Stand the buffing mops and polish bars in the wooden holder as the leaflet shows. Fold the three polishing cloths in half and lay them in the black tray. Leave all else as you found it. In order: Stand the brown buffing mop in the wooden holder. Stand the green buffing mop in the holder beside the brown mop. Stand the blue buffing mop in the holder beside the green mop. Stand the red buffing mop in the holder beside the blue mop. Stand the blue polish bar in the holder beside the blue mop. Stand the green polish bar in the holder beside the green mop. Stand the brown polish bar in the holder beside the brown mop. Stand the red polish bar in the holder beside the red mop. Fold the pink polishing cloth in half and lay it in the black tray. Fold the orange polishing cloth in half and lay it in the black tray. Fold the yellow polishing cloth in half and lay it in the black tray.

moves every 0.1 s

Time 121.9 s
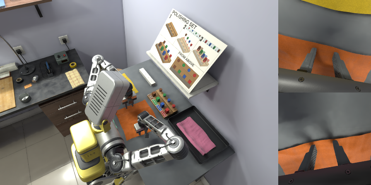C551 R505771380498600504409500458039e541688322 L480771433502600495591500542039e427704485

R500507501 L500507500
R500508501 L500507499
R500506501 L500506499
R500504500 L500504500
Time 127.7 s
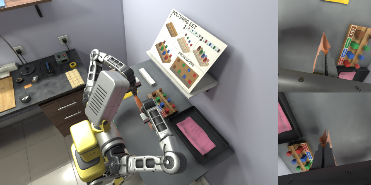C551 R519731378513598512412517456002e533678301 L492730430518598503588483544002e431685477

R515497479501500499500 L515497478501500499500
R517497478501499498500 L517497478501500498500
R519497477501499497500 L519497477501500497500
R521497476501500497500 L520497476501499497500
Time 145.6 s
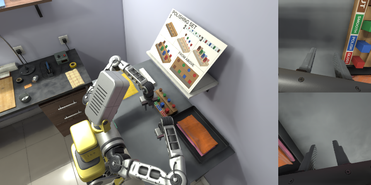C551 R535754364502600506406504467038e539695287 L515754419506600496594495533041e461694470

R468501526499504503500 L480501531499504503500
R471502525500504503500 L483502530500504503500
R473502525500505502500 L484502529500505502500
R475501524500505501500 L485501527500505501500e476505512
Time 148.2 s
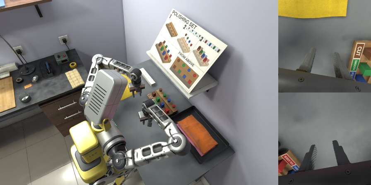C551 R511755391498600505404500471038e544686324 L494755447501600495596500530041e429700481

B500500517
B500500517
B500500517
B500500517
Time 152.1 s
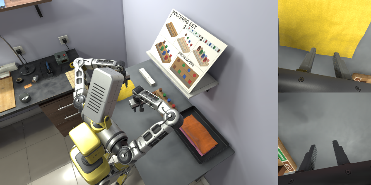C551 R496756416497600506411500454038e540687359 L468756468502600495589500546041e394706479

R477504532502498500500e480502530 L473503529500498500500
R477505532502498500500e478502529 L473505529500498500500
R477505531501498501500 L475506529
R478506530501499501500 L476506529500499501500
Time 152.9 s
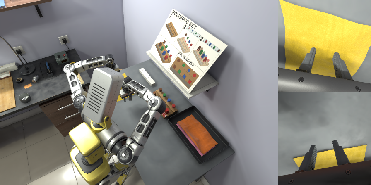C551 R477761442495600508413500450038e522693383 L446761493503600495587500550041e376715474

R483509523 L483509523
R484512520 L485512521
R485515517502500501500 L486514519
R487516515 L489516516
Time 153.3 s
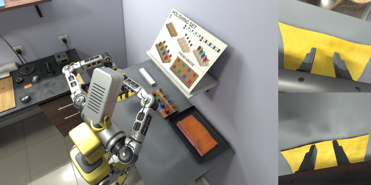C551 R468766453494599510414500449038e513699390 L438766503503600495587500550041e373717473

R490515512 L492516513e498499498
R494510507 L495510507
hold
L500500500
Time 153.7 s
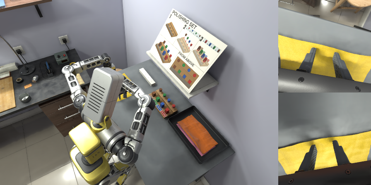C551 R466771456494599510414500449038e510702392 L436771507503600495586500550041e373717472

hold
L500501500
R500504500 L500504499
R500508500 L499507500
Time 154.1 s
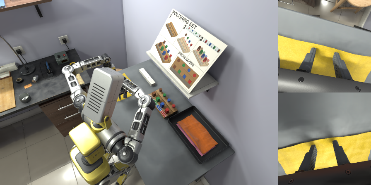C551 R466772456494599511414500449038e510702392 L436772507503600495586500550041e373717472

R500509500 L499508500
R500507500 L499507500
R500505500 L500505500
R500503500 L500503500
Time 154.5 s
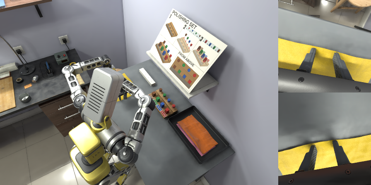C551 R466774456494599511414500449038e510704393 L436774507503600495586500550041e373718472

L500502500
L500502500500500500497
L500501500500500500509
hold
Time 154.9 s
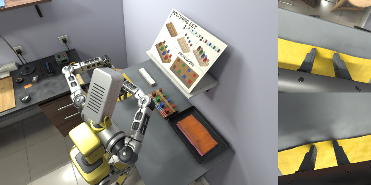C551 R466774456494599511414500449038e510704393 L436774507503600496586500550040e373718472

hold
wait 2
R500503500500500500493 L500501500500500500493
hold
R500502500500500500497
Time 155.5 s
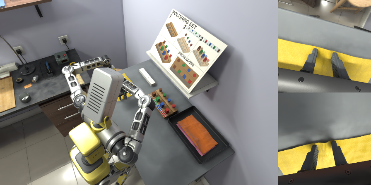C551 R466774456494599511414500450032e510704393 L436774507503600496586500550033e373718472

L500501500500500500497
hold
hold
R500503500499500500493 L500501500499500500493
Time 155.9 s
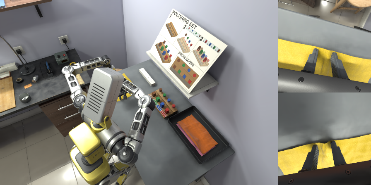C551 R466774456494599511414500450029e510704393 L436774507503600496587500550030e372718472

hold
R500502500500500500497 L500502501500500500496
hold
hold
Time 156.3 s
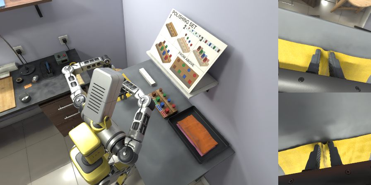C551 R466774456494599511414500450020e510704393 L436774507503600496587500550020e373718472

hold
R500503500500500500493 L500501500500500500493
hold
R500502500499500500496 L500502500500500500497
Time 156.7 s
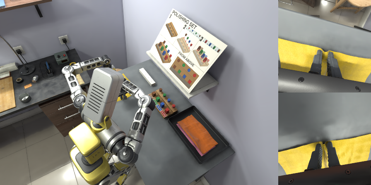C551 R466774456494599511413500450009e510704393 L436774507503600496587500550010e373718472

hold
hold
hold
R500503500500500500497 L499502501500500501497
hold
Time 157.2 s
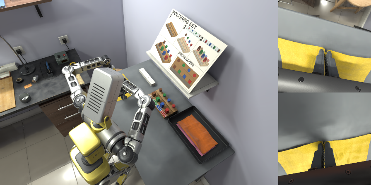C551 R466774456494599510413500450004e509704393 L436774507503600496586500550005e373718472

R500502500500499500497 L499502500500500500497
hold
R500502500500500500500
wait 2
R500502500500500500504 L499502501500500501504
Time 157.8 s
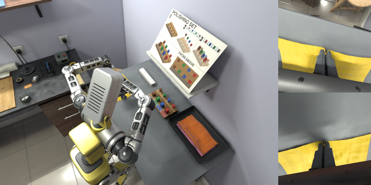C551 R466774456494599511414500450002e510704393 L436774507503600496587499550002e372718472

hold
hold
hold
hold
R501494500 L499493500
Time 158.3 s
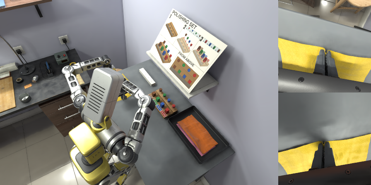C551 R466774456494599511413500450002e510704393 L436774507503600496587500550003e373718472

R501486500 L499485500
R501478500 L501478500
R501475499 L501475500
R501473499 L501472500
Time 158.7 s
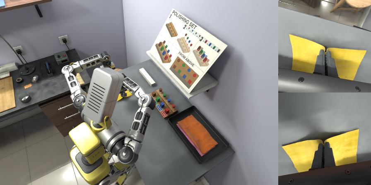C551 R466764456494599511414500450002e510700391 L436764507503600496586500550003e373717472

R502471498 L502471499
R503469498 L503470498
R503469497500499499500 L503469497500499499500
R506468495501498498500 L504467494501499498500
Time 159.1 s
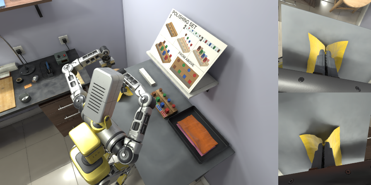C551 R467751455495599511414501449002e510694389 L437751505504600496586499551003e375714473

R508467493502498497500 L505468491502498497500
R510470491502498496500 L506470489503498496500
R511474490502498496500 L506473487502497496500
R512477487502497496500e508481484 L507477484502497496500
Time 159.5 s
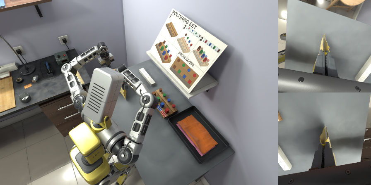C551 R472738451500599515416508446002e512686384 L440738500509600500584492554003e375712473

R513480484502497496500 L509480482502498496500
R514484483502498497500 L509484480502498497500
R514487482502498497500 L510486480502497497500e499493498
R513489482501498497500 L510489480502498497500
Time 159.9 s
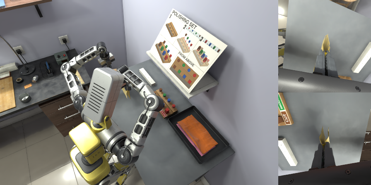C551 R477732444504598518418513444002e518679376 L443732493514599503582487556003e374710472

R511491484501498498500 L508491482502498498500
R507495491 L504496490
R502499498500499499500 L501499497
hold
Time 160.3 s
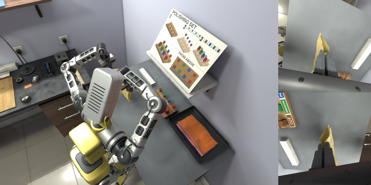C551 R480729440505598519420515442002e521678372 L445729488515599505580485557003e375709472

R500500500
hold
R500500500 B500500498
B500500488
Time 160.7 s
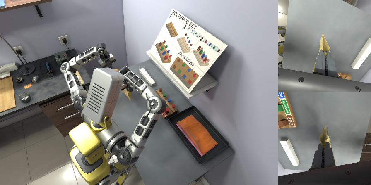C551 R480729440506598519420516443002e521678372 L446729488515599505581485557003e375709472

B500500471
L502500500 B500500454
R502500499 B500500444
R501500499500501500500 B500500443
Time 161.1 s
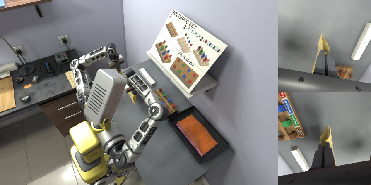C551 R490729434508598518413516453002e522678362 L462729486516599503587485547003e389709479

B500500449
B500500462
B500500481
hold
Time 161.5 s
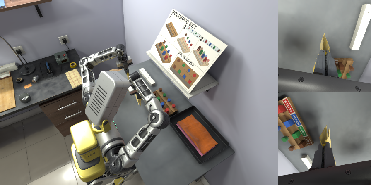C551 R499729427510598517408515464002e522678352 L477729482516599501592485537003e404709484

R499500501 L498500501
hold
hold
hold
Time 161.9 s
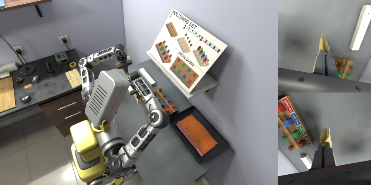C551 R498729428510598517408516464002e522678352 L476729482516599501592485537003e403709484

R500500500
hold
hold
hold
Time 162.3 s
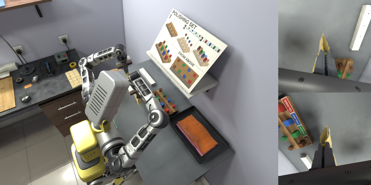C551 R498729428510598517408516464002e522678352 L476729482516599501592485537003e403709484

hold
hold
hold
hold
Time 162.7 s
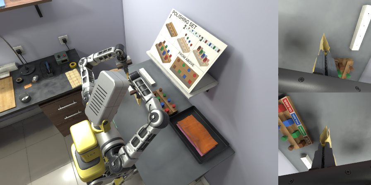C551 R498729428510598517408516464002e522678352 L476729482516599501592485537003e403709484

hold
R503500494 L502500494
R505499489 L504500488
R507499485 L507499484
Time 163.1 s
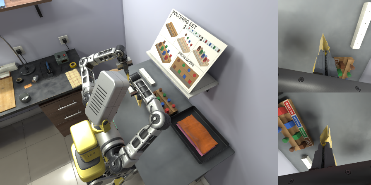C551 R500729424510598517408516464002e523677350 L477729479516599501592485537003e404708484

R508499482500499499500 L508499483500499499500
R510499480 L509499480
R512498478 L509498477
R513498475500499499500 L511498475501500499500
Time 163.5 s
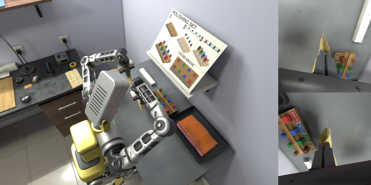C551 R504729415511598517409517463002e528677342 L481729470517599502591483538003e408706484

R514498473 L513499473
R515499472500499499500 L514499471500499499500
R517499471500499499500 L515499470500499498500e516485498
R518499469500500498500 L515498468501499498500e516483497
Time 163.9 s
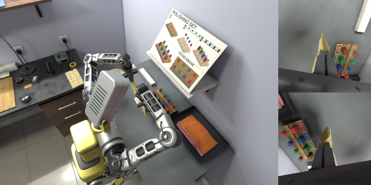C551 R510728405512598518410518461002e533677329 L487728459519598503590482539003e414700484

R518498467500500498500 L516498466501499498500e521482495
R520498466501499498500 L518498465501499498500
R521498465501499498500e506506458 L519498464501499498500
R522499463500499497500e504508457 L519498463500499497500
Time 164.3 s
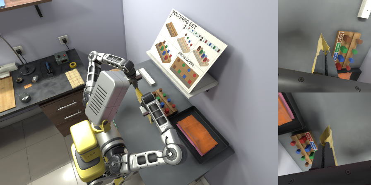C551 R520727388515597520411522460002e536680312 L495727441522597505589478540003e425692481

R523498462500499497500e502512456 L520499462500499497500
R525498462501498497500e500516454 L522499461501499497500
R526498461501498497500e498518454 L524498460502499497500
R527499461501499496500e495520455 L525498460502499496500
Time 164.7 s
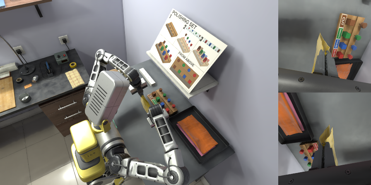C551 R531727371519596522413527459002e536687292 L505727424526596507587473541003e440683474

R528499462502499496500e492523456 L526499461502498495500
R529499462502499495500e489524458 L527499461502498495500
R530498463502499495500 L527498462502499495500
R531498464502499494500 L529497463503499494500
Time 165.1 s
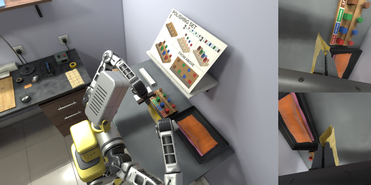C551 R543726354525593526416535458002e532697274 L516726407532594511584466542003e455676461

R534498465503499493500 L532497464503499493500
R539498467504499492500 L537497466504499492500
R543498470504499492500 L542497469504499491500
R545498476504499491500 L544497475505499490500e523496461
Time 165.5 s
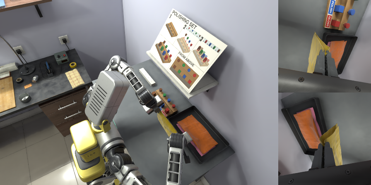C551 R561725340535588532421546459002e525709261 L533726392543589517579454541003e468673445

R545498483505499490500 L544498483506499489500e518498465
R542499493506499489500 L542498493506499488500
R540500502506500488500 L541499503506500488500
R541501509507500487500 L542501510507500488500
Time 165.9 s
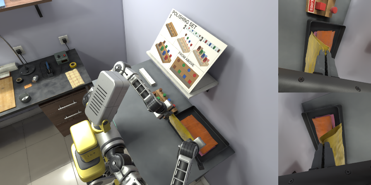C551 R579725338548578539431562463002e523713258 L550725389556579525570439537003e475673433

R543502513507500487500 L544502515507500487500
R542503516507500488500 L543502518506500488500
R539504519506500490500e509495509 L541502520506500489500
R536505519505500491500 L538504520505500491500
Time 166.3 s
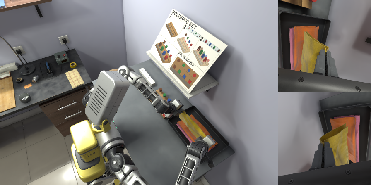C551 R597727345560566546442575469002e526713261 L568727396568566531558425531003e480678429

R533505519504500493500 L535505520504500492500
R531507518503500494500 L532507520504500494500
R530507517503500495500 L530507519503500495500
R527508516503500496500 L528507517502500496500
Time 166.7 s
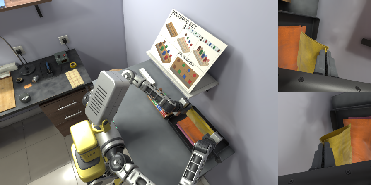C551 R611730352565558549448581472002e532712268 L582730404573559534552419528003e485684428

R525508515 L526508515502500497500
R523509513501500498500 L523509514
R521509512 L521510512501500499500
R518510510 L518509510
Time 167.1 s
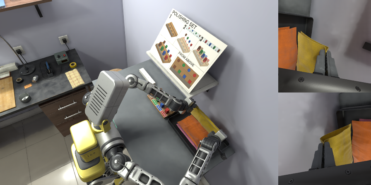C551 R621734358566556550450582473002e537712275 L592734409574557535550418527003e489692426

R515509509 L516509509500500499500
R513508507 L513508507
R511507506501501499500 L510507506
L506504504
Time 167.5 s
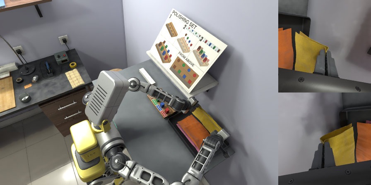C551 R626738360567555549451583474002e540713280 L597738412575557535550418527003e492698424

R501501501
hold
R500500500
hold
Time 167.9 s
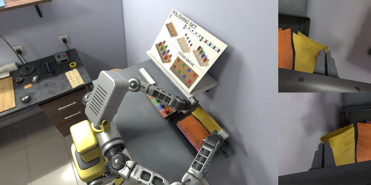C551 R626738361567555549451583474002e540713280 L598738412575556535550417527003e492698424

hold
hold
hold
hold
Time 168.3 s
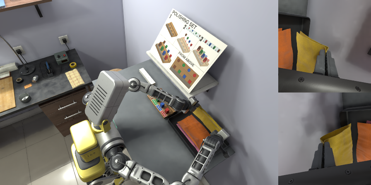C551 R626737361567555549451583474002e540713280 L598738412575556535550417527003e492698424

hold
hold
hold
hold
